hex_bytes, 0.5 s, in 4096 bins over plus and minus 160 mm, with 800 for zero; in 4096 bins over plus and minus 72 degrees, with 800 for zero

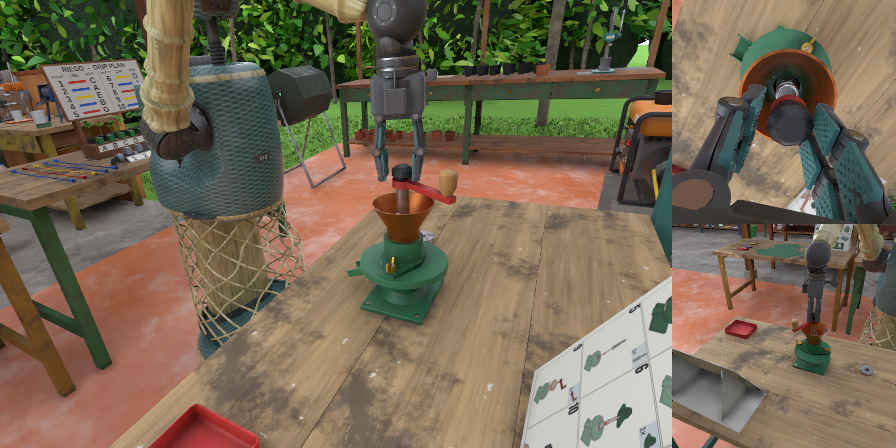R 93 189 628, 1 100 -1, 97 -1 -25, 43. Base. Camera 453, -3 41 91, 100 8 0

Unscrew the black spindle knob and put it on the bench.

88D8C57F78008008009ED7FC8007FD
